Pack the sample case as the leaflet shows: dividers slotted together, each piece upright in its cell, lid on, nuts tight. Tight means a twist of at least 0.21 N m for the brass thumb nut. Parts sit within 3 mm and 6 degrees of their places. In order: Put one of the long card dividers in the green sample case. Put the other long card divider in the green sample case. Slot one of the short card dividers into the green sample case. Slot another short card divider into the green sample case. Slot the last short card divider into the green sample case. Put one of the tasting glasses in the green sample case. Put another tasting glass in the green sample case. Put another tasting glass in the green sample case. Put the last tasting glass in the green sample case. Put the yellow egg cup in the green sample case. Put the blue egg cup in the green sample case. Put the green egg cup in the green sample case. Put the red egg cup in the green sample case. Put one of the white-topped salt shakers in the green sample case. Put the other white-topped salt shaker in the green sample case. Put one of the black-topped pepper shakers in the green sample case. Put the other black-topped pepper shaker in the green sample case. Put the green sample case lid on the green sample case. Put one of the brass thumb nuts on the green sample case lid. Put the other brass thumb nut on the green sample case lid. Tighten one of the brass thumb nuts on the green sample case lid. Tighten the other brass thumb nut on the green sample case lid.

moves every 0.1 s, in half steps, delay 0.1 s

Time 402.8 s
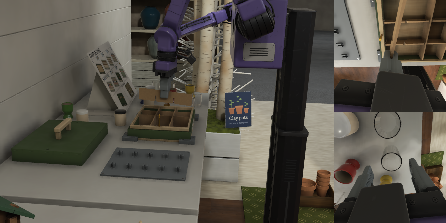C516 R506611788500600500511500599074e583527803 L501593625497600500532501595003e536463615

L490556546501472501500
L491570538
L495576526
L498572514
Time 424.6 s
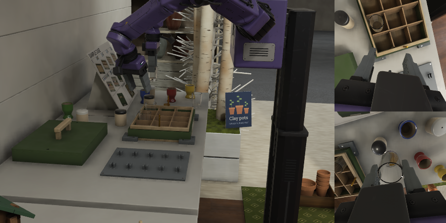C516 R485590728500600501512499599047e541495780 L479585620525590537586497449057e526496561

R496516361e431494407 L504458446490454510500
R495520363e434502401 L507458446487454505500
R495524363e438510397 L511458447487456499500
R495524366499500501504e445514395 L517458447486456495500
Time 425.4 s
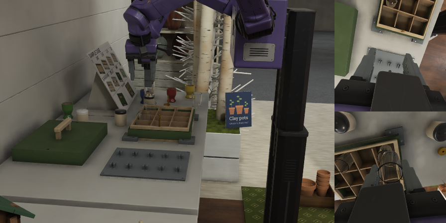C516 R484596686500600501512499599047e520496747 L482571603504595531600497497057e549487551

R497512439 L518480481494482495500e533568448
R497514434 L519478474491476495500e536658413
R496518422 L522472460490468496500
R495526427 L524468443486458498500
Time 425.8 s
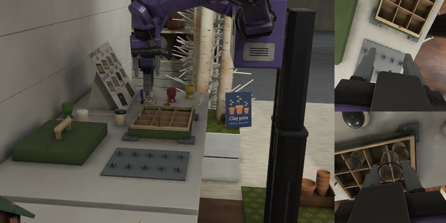C516 R484599673500600500512500599047e517499737 L486567599503596527599493512057e555495544

R499538449e489532454 L527464440483454498500
R499536477e491530478 L531462444483452495500
R500524497 L533458448481452493500e520568497
L535458448484454493500e524540498
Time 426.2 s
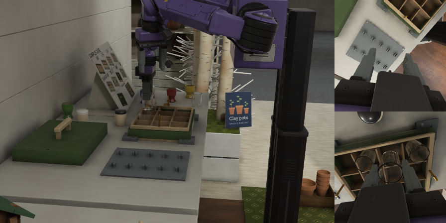C516 R483604664500600501512499599047e515504728 L490562590499598520593494535057e561525536

L535460445484454493500e524516498
L537462441484454493500e525506496
L537460441484454493500e521496498
L534464447483454492500
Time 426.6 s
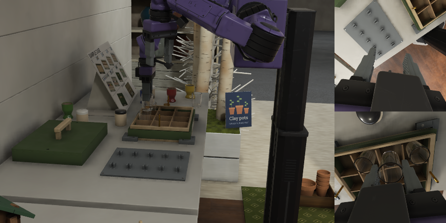C516 R483605664500600500512500599047e515505728 L497554580497599510578496563057e565532536

L531470455484454493500
L526488464486462495500
L519514471490476496500
L514526480
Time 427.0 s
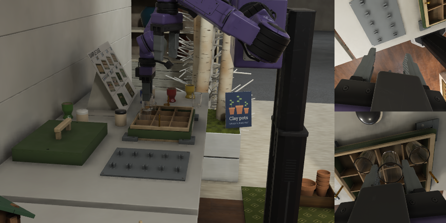C516 R483605665500600500512500599047e515505728 L501550573498600502561499579057e568532536

hold
hold
hold
hold
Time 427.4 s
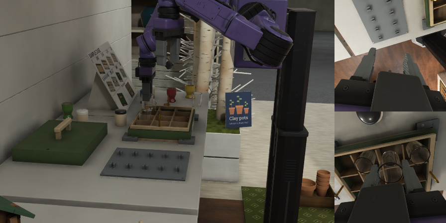C516 R483605664500600500512500599047e515505728 L503553570500600500558500582057e570534536

hold
R504526501500498500500 L500500500
R507552501
R509570503
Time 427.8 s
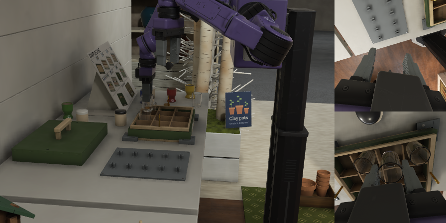C516 R483607664500600500511500599047e514505728 L503553571500600500558500582057e570534536

R504566501e491544489
R501548501e494534495
R500528500499500501510
R500512500
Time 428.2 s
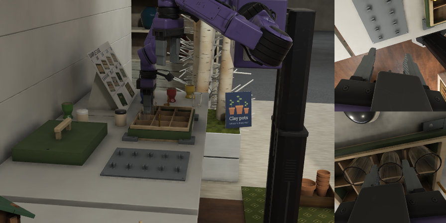C516 R484618665500600500511500599047e513512726 L503553571500600500558500582057e570534536

hold
hold
R501494501
R503466503
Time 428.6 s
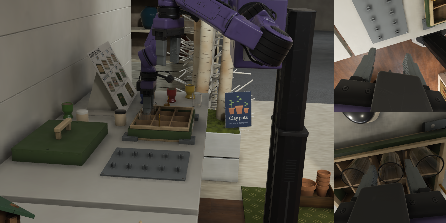C516 R484619665500600500511500599057e513513726 L503553571500600500558500582057e570534536

R507434510500500497500
R525412532498500493503
R548412559500500486504e518436577
R569432587499500480500e523446601
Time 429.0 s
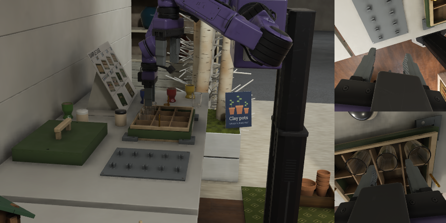C516 R486610666501600500511500599060e514507729 L503553571500600500558500582057e570534536

R581452604499500477500e527462611
R588468611498500476500
R591476613498500473505
R592484612498500473500e545488609
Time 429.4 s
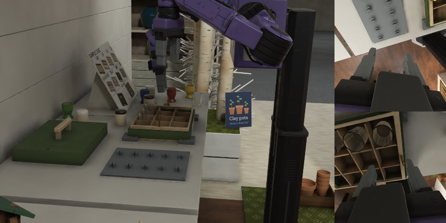C516 R498600682511599498511500599061e519498747 L503553571500600500558500582057e570534536

R592494615498500473500e551500609
R592506615498500473500e554510606
R591518613498500473504e555518599
R589530612499498475500e555526590
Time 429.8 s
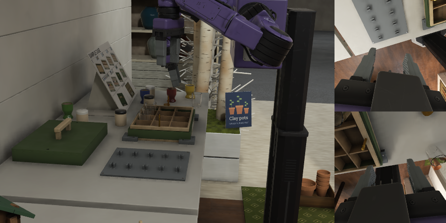C516 R515599703527596496511501599070e527497766 L503553571500600500558500582057e570534536

R589536612499498475503e557532582
R589540609499498475500e562534578
R586540607499500475500e566534573
R575536593499500477500e560532562
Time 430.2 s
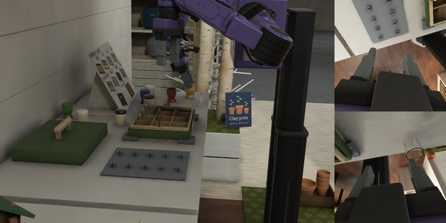C516 R530605722541591495511501599073e538502781 L503553571500600500558500582057e570534536

R560528573500500483500
R538518547500498489500
hold
hold
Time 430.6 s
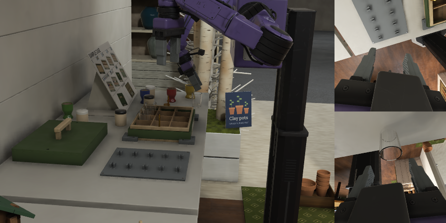C516 R539609734549587494511501599073e547506790 L503553571500600500558500582057e570534536

R501500501501500499500
hold
hold
hold
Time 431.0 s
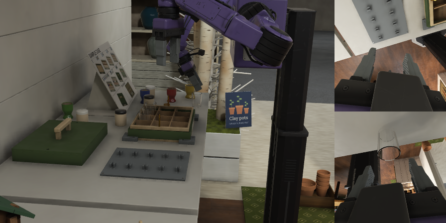C516 R539609734550587494511500599073e547506790 L503553571500600500558500582057e570534536

R499522501
R496542502
R494554503500502500500
R494550503
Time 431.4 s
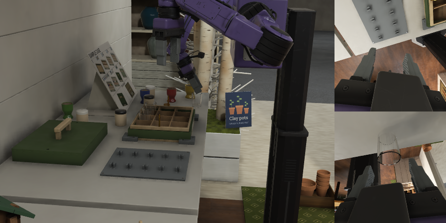C516 R539613734550586494511500599073e545508789 L503553571500600500558500582057e570534536

R499534501
hold
R500504500501500501500
R500500500501500501468
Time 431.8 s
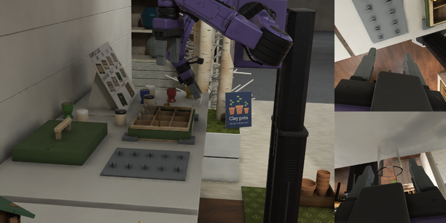C516 R539619735550587494512500599073e542511788 L503553571500600500558500582057e570534536

hold
R500500500500500500500
hold
R500494500e507500507
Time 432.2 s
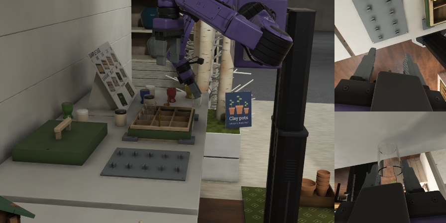C516 R539619735549587495512500599045e542511788 L503553571500600500558500582057e570534536

R499468499500500500495e517488508
R497434494e530468512
R491402480e530450506
R482390464500504500500e520442494
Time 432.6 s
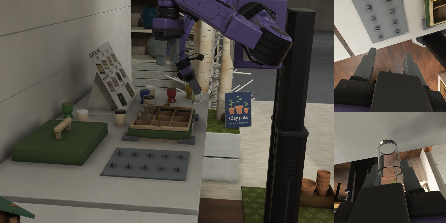C516 R538612734549587494512500599045e544509789 L503553571500600500558500582057e570534536

R470398439500516497500e500446483
R458416419500532497500e482456469
R448440398500542497500e461468457
R440458386499546499500e448476445
